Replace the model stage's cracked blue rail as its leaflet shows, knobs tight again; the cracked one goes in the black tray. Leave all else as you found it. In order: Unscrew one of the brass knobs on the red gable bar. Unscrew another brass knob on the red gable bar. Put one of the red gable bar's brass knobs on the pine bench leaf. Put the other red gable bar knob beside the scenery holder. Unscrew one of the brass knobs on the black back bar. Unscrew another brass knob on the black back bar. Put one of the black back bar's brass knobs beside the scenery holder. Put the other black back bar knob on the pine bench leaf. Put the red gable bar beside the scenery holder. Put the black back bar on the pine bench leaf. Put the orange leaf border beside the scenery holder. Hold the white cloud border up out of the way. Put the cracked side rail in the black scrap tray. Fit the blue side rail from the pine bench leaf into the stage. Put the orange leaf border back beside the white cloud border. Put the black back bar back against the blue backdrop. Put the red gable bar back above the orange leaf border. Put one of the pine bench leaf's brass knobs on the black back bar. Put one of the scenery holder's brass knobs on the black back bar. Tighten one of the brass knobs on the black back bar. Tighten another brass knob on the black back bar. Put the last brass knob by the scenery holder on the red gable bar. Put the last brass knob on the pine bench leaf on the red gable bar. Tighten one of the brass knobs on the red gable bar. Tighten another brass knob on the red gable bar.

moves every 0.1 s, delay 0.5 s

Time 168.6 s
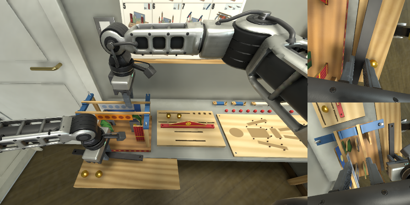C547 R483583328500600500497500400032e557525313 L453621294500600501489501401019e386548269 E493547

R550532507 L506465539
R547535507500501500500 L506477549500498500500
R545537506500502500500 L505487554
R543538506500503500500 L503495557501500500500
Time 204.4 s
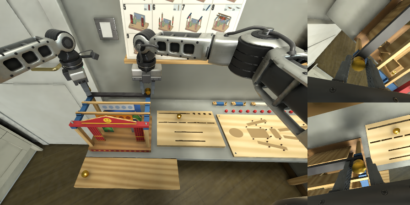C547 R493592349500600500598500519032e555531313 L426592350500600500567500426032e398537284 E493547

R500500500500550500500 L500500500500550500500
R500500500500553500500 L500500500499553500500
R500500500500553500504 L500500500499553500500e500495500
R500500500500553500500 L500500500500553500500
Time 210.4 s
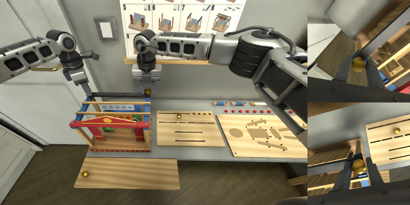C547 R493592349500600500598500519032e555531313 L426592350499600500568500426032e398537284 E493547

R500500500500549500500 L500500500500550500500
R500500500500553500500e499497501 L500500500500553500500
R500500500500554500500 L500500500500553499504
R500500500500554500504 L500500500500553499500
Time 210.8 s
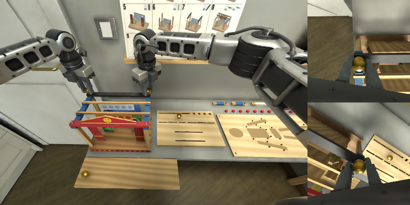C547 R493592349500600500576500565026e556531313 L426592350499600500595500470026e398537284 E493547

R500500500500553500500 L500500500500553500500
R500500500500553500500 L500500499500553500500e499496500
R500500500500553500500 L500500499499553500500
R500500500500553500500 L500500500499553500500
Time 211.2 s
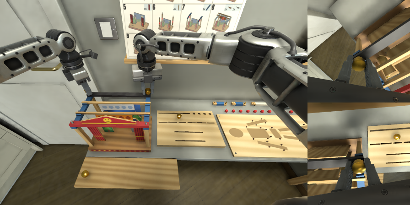C547 R493592349500600500600500493026e555530313 L426592350500600500547500412026e398537284 E493547

R500500500500553500500 L500500500499554500500
R500500500500553500500 L500500500500554500500
R500500500500553500500e499496500 L500500499500553500500e500498501
R500500500500546500515 L500500499500545500515
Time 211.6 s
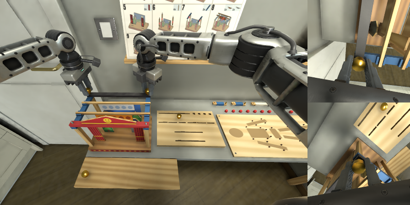C547 R493592349500600500564500423026e555530313 L426592350500600500469500405026e398536283 E493547

R500500500500509500506 L500500500500508500506
R500500500500468500500 L500500500499469500500
R500500500500450500500 L500500500499451500500e501497501
R500500500500447500500 L500500500500447500500
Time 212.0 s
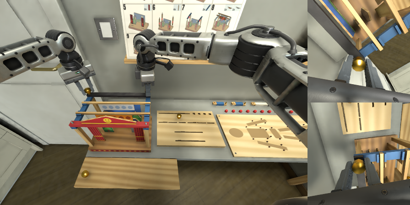C547 R493592349500600500489500401026e555529313 L426592350500600500410500457026e398536284 E493547

R500500500500447500500 L500499500501446500500
R500500499500447500500 L500500500500447500500
R500500500500447500500 L500500500500447500500
R501500500500447500500 L500500500500447500500
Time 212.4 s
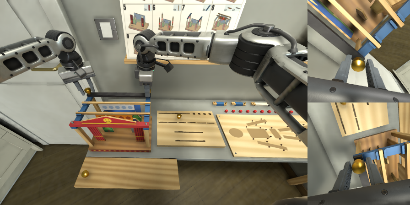C547 R493592349500600500515500401032e555529313 L426592350500600499423500436032e398536284 E493547

R501500500500447499500 L500500500500447500500e501500501
R500500500500447499500 L500500500500447500500
R499501500500447500500 L500501500500447500500
R500501500500447500500 L500501500500447500500e500500500
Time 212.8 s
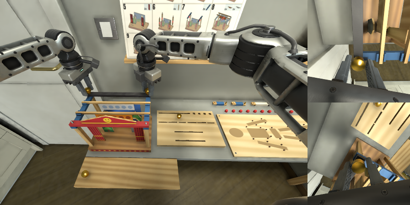C547 R493592349500600500582500442032e556530313 L426591350500600500494500400032e398537283 E493547

R500500500500447500500 L500500500500447500500
R500499500500454500487 L500499500500454500487
R500500500500491500500 L500500500500491500500
R500500500500532500500 L500500500500531500500
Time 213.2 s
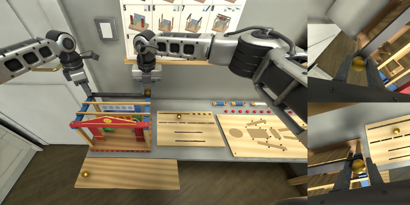C547 R493592349500600500598500519032e555531313 L426592350500600500568500426032e398538283 E493547

R500500500500550500500 L500500500500550500500e500498501
R500500500500553500500 L500500500499554500500
R500500500500553500500 L500500500499554500500
R500500500500553500500 L500500499500553500504e499498500
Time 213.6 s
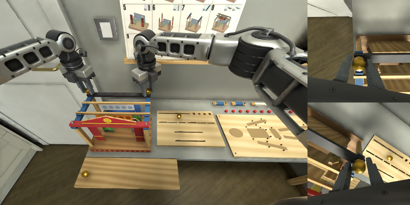C547 R493592349500600500575500566032e556531313 L426592350499600500595501470026e398538284 E493547

R500500500500553500504 L500500499500553500500
R500500500500553500500e500496501 L500500500499553500500
R500500500500553500500 L500500500499553500500
R500500500500553500500 L500500500499553500500
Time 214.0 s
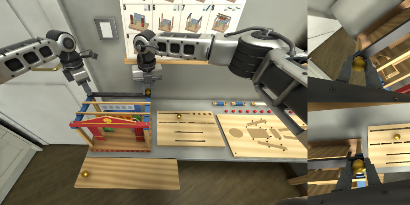C547 R493592349500600500600500494026e556531313 L426592350499600500546500411026e398538284 E493547

R500500500500553500500 L500500499499553500500
R500500500500553500500 L500500499499553500500e499496499
R500500500500553500500 L500500499500553500500
R500500500500550500500 L500500500500550500500
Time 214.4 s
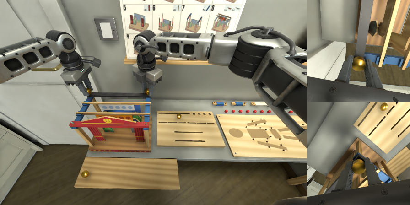C547 R493593349500600500564500424026e555530313 L426592350500600500468500405026e398537283 E493547

R500500500500531500500 L500500500499531500500
R500500500500511500500
L500500500500502500500
hold
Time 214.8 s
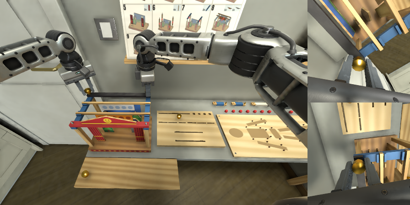C547 R493592349500600500490500401026e555530313 L426592350500600500410500457026e397536283 E493547

hold
hold
hold
hold
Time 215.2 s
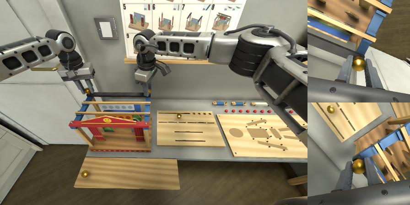C547 R493592349500600500462500407026e555530313 L426592350500600500401500483026e398536284 E493547

L500501500
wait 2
R500500500500478500515e501496499 L500501500500477500515
R500500500500455500506 L500501500500455500506
R500500500500447500500 L500500500500448500500e500499500
R500500500500447500500 L500499500500447500500
R500500500500447500500 L500499500500447500500
R500500500500447500500 L500501500500447500500
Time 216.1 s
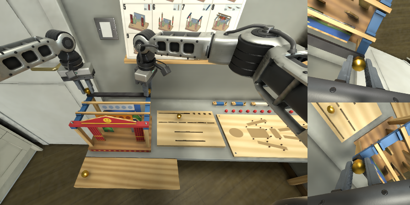C547 R493592349500600500475500403033e555529313 L426592350500600500405500470041e398536284 E493547

R500500500500447500500 L500501500500447501500e501500501
R500500500500447500500 L500500500500447500500
R500500500500447500500 L500499501500447500500
R500500500500447500500 L499500500500447500500
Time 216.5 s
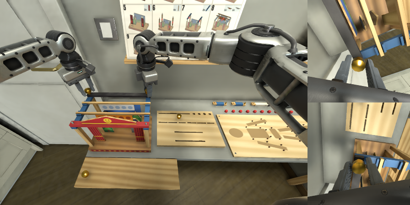C547 R493592349500600500553500415032e555530313 L426592350500600500455500411032e398537284 E493547

R500500500500447500500 L500500500500447500500e500500500
R501500500500447499500 L500500499500446500500
R501500500500447499500 L500500500500446500500
R500501500500454500487 L500501500500454500487e500501500
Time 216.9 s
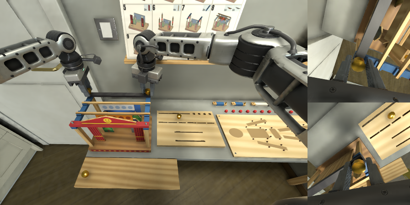C547 R493592349500600500598500479032e555530313 L426592350500600500533500406032e398537284 E493547

R499500500500492500500 L500500500500492500500
R500500500500532500500 L500500500500532500500
R500500500500550500500 L500500500500550500500
R500500500500553500500 L500500500500553500500e500496501
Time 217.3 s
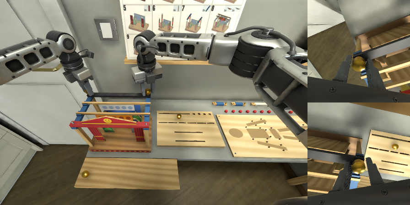C547 R493592349500600500583500556032e555531313 L425593350500600500591500459032e398539284 E493547

R500500500500553500504 L500499500500553500504
R500500500500553500500 L500499500500553500500
R500500500500553500500 L500499500499554500500
R500500500500553500500 L500499500499553500500
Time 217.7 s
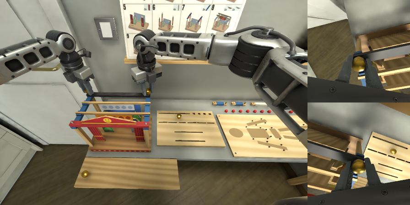C547 R493592349500600500594500533026e556531313 L426592350500600500578500437026e398538284 E493547

R500500500500553500500 L501499500500553500500e499496499
R500500500500553500500e501497500 L500499499500553500500
R500500499500553500500 L500499499499553500500
R500500500501553500500 L500499500499553500500
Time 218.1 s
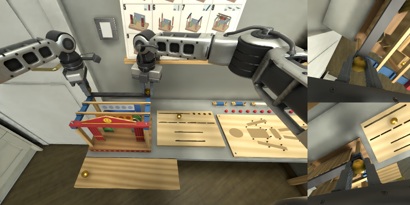C547 R493592349500600500589500455026e555531313 L426592350500600500508500400026e398537284 E493547

R500500500501553500500 L500499500500554500500
R500500500500546500515 L500499500500546500515
R500500500500509500506 L500499500500508500506
R500500500500469500500 L500499500500468500500
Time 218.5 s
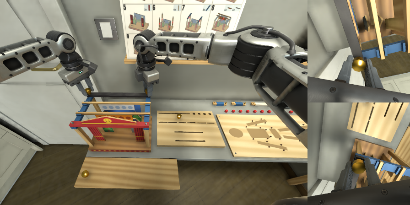C547 R493593349500600500529499404026e555530313 L426593350500600500434500425026e398536283 E493547

R500500500500450500500 L500501499500450500500e500500501
R500500500500446500500 L500501500500447500500
R500500500500447500500 L500500500500447500500
R500500500500447500500 L500500500500447500500e501498502
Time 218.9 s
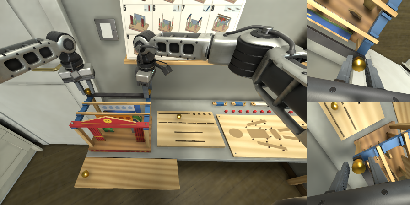C547 R493593349500600500478500403033e555530313 L426593350500600500405500468039e398537284 E493547

R500500500500447500500 L500500500500447500500
R500500500500447500500 L500500500500447500500
R500500500500447500500 L500500499500447500500
R500500500500447500500 L500500500500447500500
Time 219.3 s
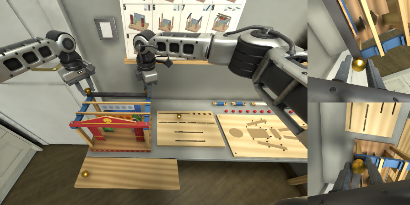C547 R493592349500600500552500415032e555530313 L426592350500600500455500411032e398537284 E493547

R500500500499447500500 L500500500500447500500
R500500500499447500500 L500500500500447500500e500499500
R500500500500447500500 L500500500500447500500
R500500500500454500487 L500500500500454500487
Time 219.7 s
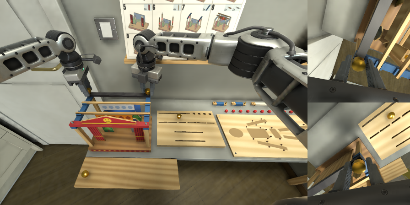C547 R493592349500600500598500479032e555531313 L426592350500600500533500406032e398537284 E493547

R500500500500491500500 L500501500500492500500
R500500500500532500500e501496500 L500500500500532500500
R500500500500550500500 L500500500500550500500
R500500500500553500500 L500500500499553500500
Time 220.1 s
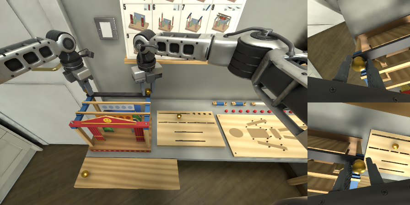C547 R493592349500600500583500556032e555531313 L426592350499600500591501459032e398537284 E493547

R500500500500553500504 L500500500499553500504e500495500
R500500500500553500500 L500500499500553500500
R500500500500553500500 L500500499500553500500
R500500500500553500500 L500500500499553500500
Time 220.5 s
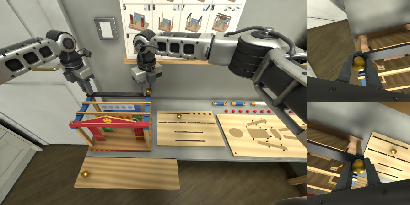C547 R493592349500600500594500533026e555530313 L426592350500600500578501437026e398538284 E493547

R500500500500553500500 L500500500499553500500
R500500500500554500500 L500500500499553500500e501496501
R500500500500554500500 L500500499500553500500
R500500500500553500500 L500500499500553500500
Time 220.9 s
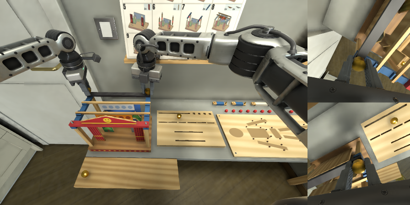C547 R493592349500600500589500455026e555530313 L426592350500600501508501400026e397536283 E493547

R500500500500553500500 L500500500499553500500
R500499500500549500500 L500500500499550501500
R500499500500531500500 L500500499500531501500
L500500499500511500500
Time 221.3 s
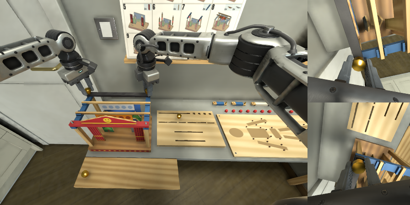C547 R493592349500600500529500404026e555530313 L426592350500600500434500425026e398536284 E493547

R500499500500502500500
hold
R500499500500497500515 L500500500500496500514
R500499500500478500506 L500500500500478500506e500497500
